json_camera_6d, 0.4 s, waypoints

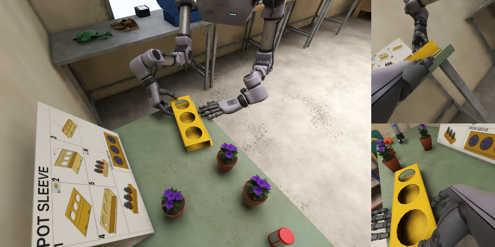R -59 -82 796, 76 37 53, -22 92 -32, 48, tips 15 4 124, 24 90 125, 5 43 74, -11 40 66, -27 37 59. L 154 -33 867, -37 66 66, 92 15 37, 30, tips 56 -104 74, 31 -145 95, 5 -153 103, -20 -145 98, -44 -123 85. Base. Camera 1445, -4 -66 -75
{"right": {"position": [-0.059, -0.082, 0.796], "rotation": [0.609, -0.129, -0.782, -0.220, 0.921, -0.323], "gripper": 0.048, "thumb": [0.015, 0.004, 0.124], "index": [0.024, 0.090, 0.125], "middle": [0.005, 0.043, 0.074], "ring": [-0.011, 0.040, 0.066], "little": [-0.027, 0.037, 0.059]}, "left": {"position": [0.154, -0.033, 0.867], "rotation": [-0.142, -0.738, 0.660, 0.918, 0.151, 0.366], "gripper": 0.030, "thumb": [0.056, -0.104, 0.074], "index": [0.031, -0.145, 0.095], "middle": [0.005, -0.153, 0.103], "ring": [-0.020, -0.145, 0.098], "little": [-0.044, -0.123, 0.085]}, "base": [0.000, 0.000, 0.000]}

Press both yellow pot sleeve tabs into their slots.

{"right": {"position": [-0.061, -0.086, 0.790], "rotation": [0.612, -0.136, -0.779, -0.211, 0.921, -0.326], "gripper": 0.042, "thumb": [0.014, 0.008, 0.124], "index": [0.023, 0.084, 0.125], "middle": [0.005, 0.043, 0.074], "ring": [-0.011, 0.040, 0.066], "little": [-0.027, 0.037, 0.059]}, "left": {"position": [0.156, -0.030, 0.872], "rotation": [-0.143, -0.744, 0.653, 0.931, 0.122, 0.343], "gripper": 0.015, "thumb": [0.056, -0.104, 0.074], "index": [0.030, -0.145, 0.095], "middle": [0.005, -0.142, 0.113], "ring": [-0.020, -0.145, 0.097], "little": [-0.044, -0.124, 0.084]}, "base": [0.000, 0.000, 0.000]}
